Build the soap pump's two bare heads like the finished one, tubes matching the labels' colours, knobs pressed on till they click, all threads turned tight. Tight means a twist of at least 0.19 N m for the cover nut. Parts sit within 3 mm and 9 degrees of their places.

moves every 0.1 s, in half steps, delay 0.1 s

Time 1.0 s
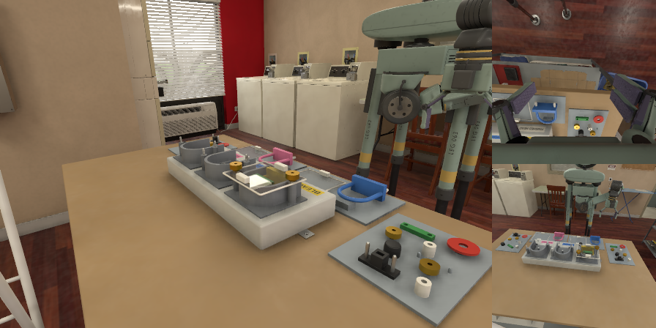C520 R618542405500600500562500422120e697510435

hold
B504497500
B514491500
B528483500
B539476500
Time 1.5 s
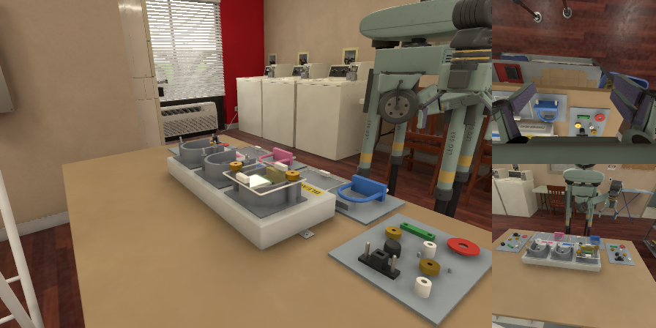C520 R611542404500600500562500422120e690511435

B545472499
B546471499
B542474500
B532479500
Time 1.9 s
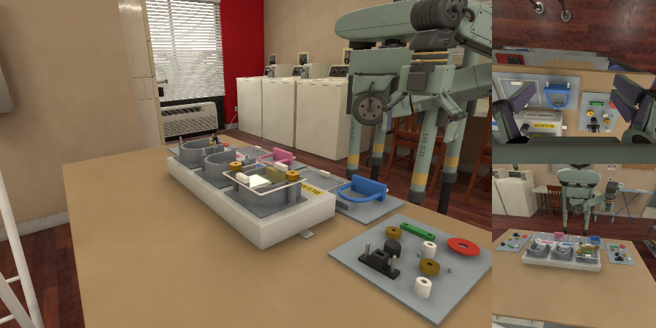C520 R587542402500600500562500421120e668510432

B518488500
hold
hold
hold
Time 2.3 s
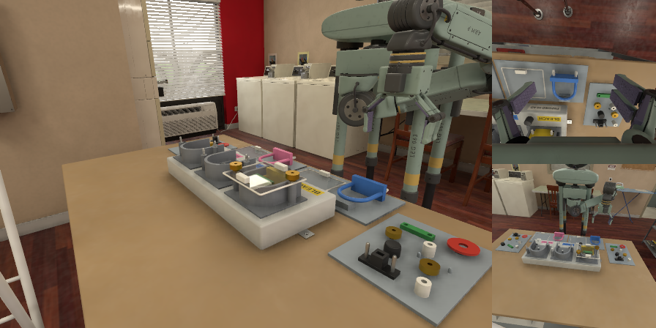C520 R583542401500600500562500421120e662510431

hold
hold
hold
R503506478500492500500
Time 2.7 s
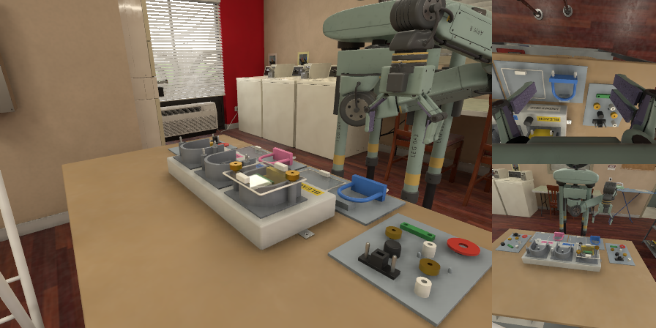C520 R583542401500600500562500422120e662510432

R507512454500484500500
R508518434500478500500
R509522420500472500460
R511526412500468500460e484498480
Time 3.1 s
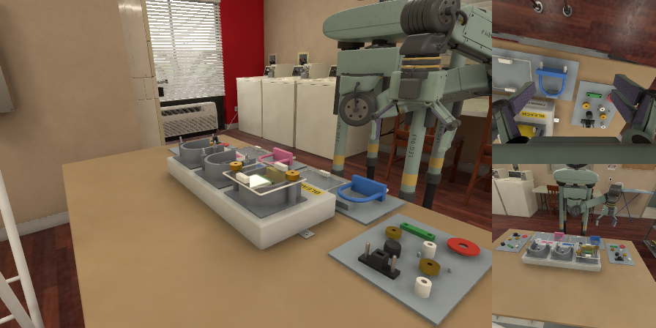C520 R584546388500600501574501432120e660512428

R511524412498470500460
R514524411498470500460
R512524410498468500460
R511524412496468499460
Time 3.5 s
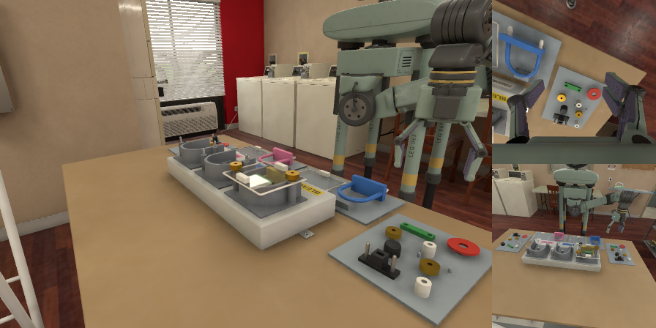C520 R587552366500600501589501454085e655512422

R511524412496470499463
R511524414498470500500
R510522416498470500500
R508518436498478500500
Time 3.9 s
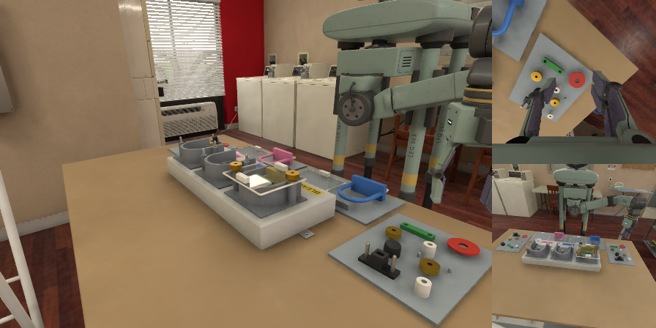C520 R589556350500600501596500472054e649514414

R507512456498484500500
R504506476
hold
hold
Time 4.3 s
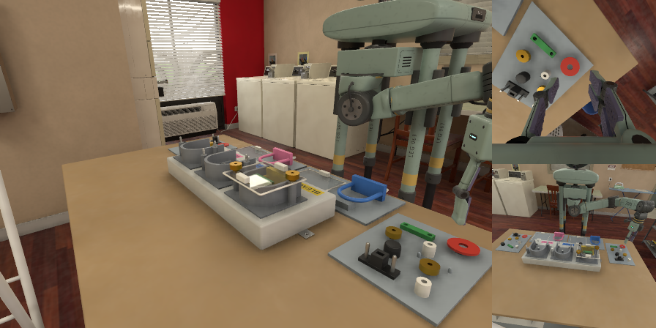C520 R590558344500600501598500479053e646515412

hold
hold
R495518511498500501500
R490536522
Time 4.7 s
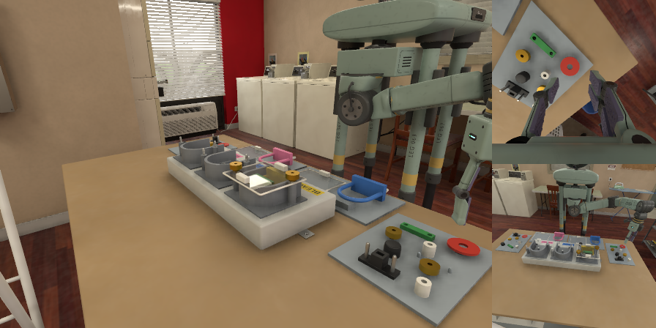C520 R589561346500600500598500479053e647515413

R491548520
R495550511
R499544504
R500532502
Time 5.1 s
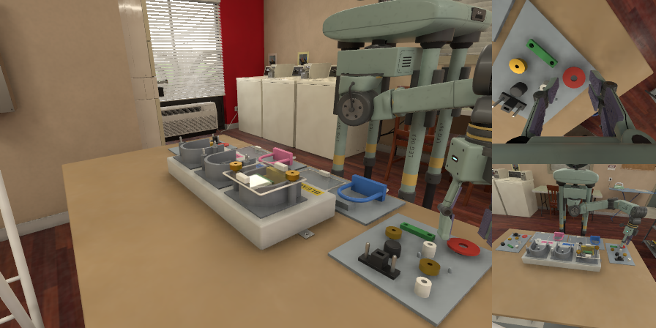C520 R588569348500600500598500479053e650520413

R500518500
hold
R500500500
R500500500500500500481
hold
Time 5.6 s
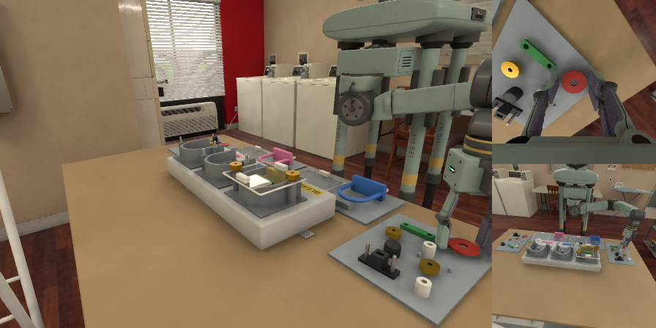C520 R588572348500600500598500479053e650521413

hold
hold
hold
hold
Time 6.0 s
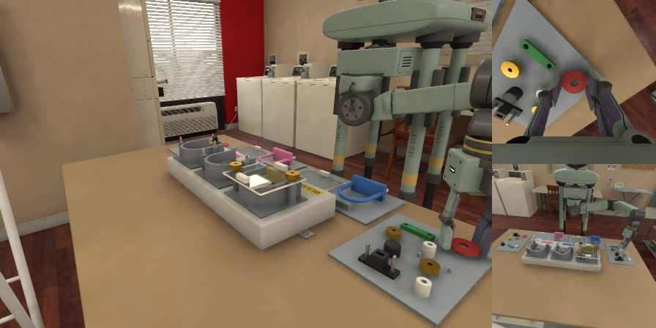C520 R588572348500600500598500479042e650521413

hold
R500500500500500500490
hold
hold
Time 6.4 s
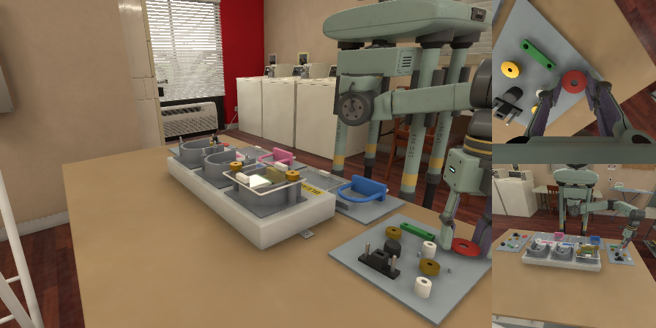C520 R588572348500600500598500479041e650521413

hold
hold
R498476501500498500500
R490452506
R464444522500494500500
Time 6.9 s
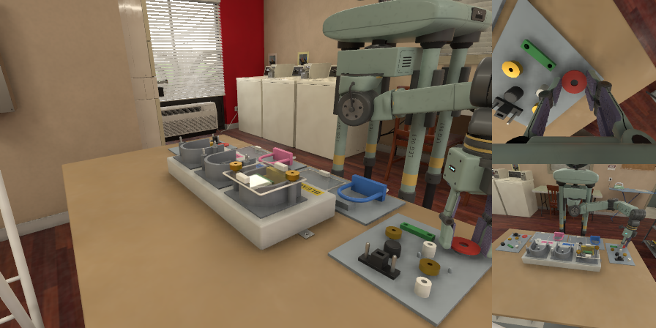C520 R587567348500600499598500480041e649519413

R437450538502488499500
R423454547500488498500
R418456550500488500500e466460487
R415458551502488500500e462460487
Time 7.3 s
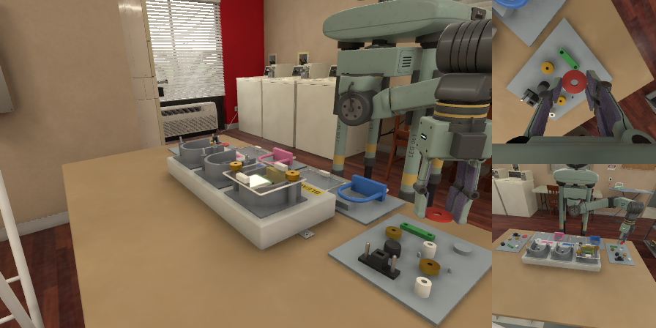C520 R574558356501600499599499487041e643511411

R413458553502488500500
R415460553502488500500
R417460552501486502500
R413462553500486502500
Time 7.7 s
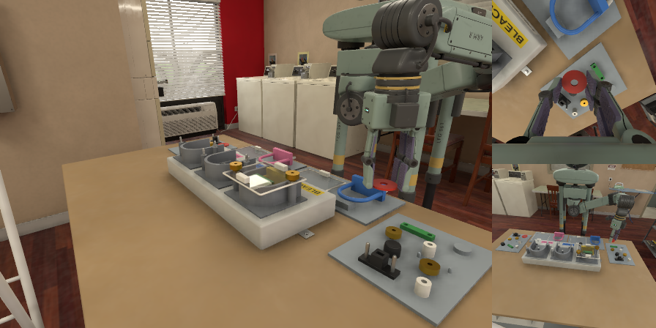C520 R553547369500600500600500499041e633503408

R413468553500488500500e443492473
R410476554500488500500e437498470
R411486552501488502500
R410492554501488502500
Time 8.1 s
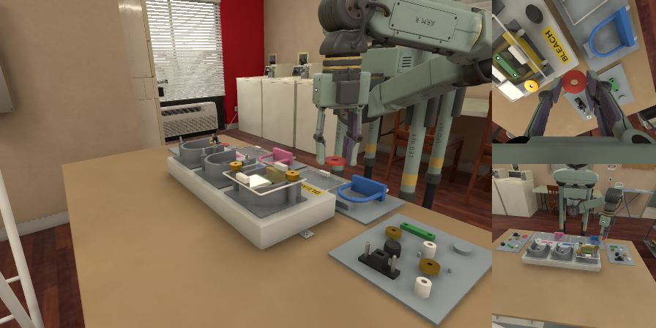C520 R537542380501600500600499507041e620500403

R408498557500488500500
R408500556500488500500e419506476
R408500556500486502500e417510477
R408502554500486502500
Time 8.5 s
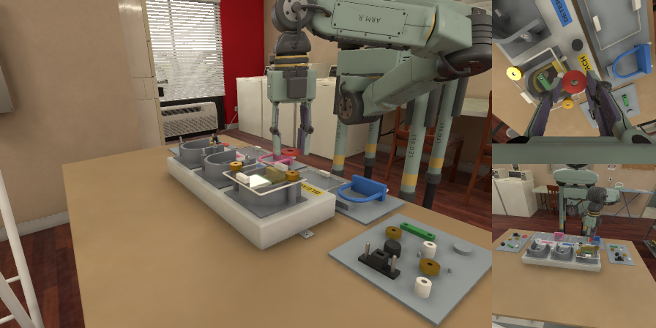C520 R517541392501600500599499516041e602499399

R410500556500488502500
R410500556500488502500e411512492
R410500554500488502500e406518495
R418506550502488500500
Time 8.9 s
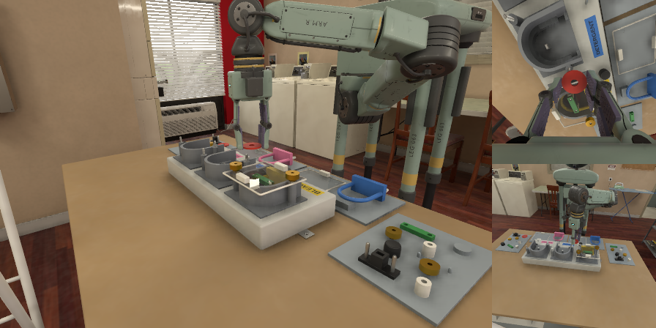C520 R494542406500600500596500527041e582500398

R432510543500490500500
R458518527500494502500
R486526507500496502500
R500526500
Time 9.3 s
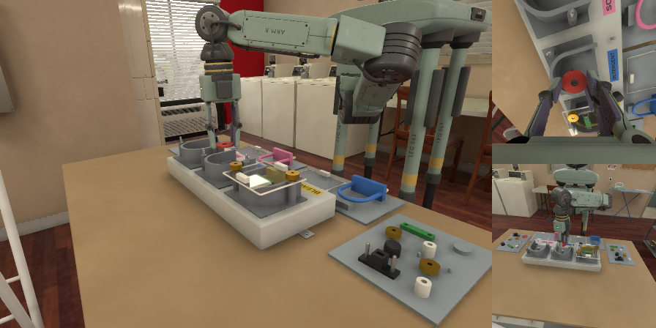C520 R485545412500600500594500533041e572500399

R502520499
R500510498
hold
R500500500
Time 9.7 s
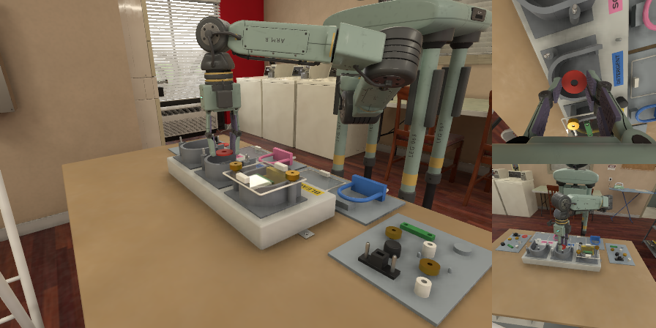C520 R485548412500600500594500533041e573502399

hold
hold
R500504498
R499508496500500502500
R499510496
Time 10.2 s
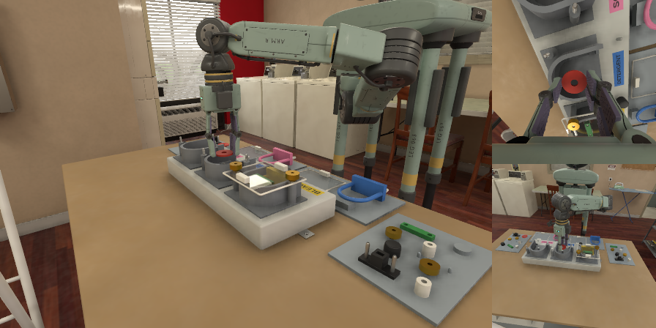C520 R485549411500600500594500533041e573502398

R500510498
R500510500
R500510500
R500510500
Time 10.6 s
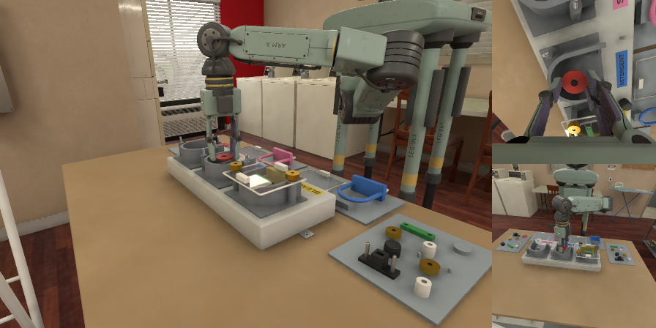C520 R485551411499600500594501533041e573503398

R500512500
R500512500
R500512500
R500510500
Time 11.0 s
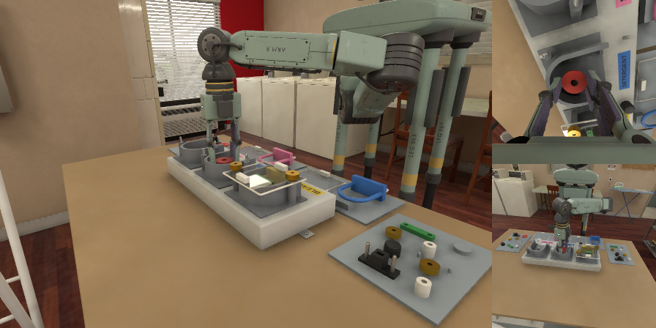C520 R485554411499600500594500533041e574504397

R500510500
R500510500
R500512500
R500510500
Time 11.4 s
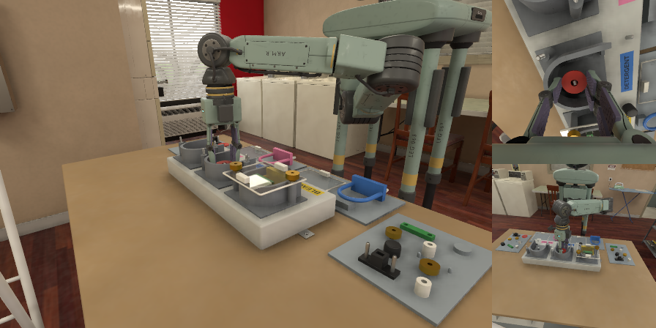C520 R485556411500600500594500533041e574505397

R500510500
hold
hold
hold
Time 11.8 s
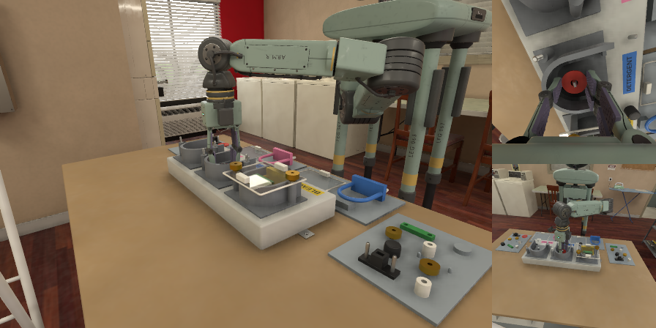C520 R485558411499600500594501533041e574506397

R500500500500500500510
R500500500500500500506
hold
hold
hold
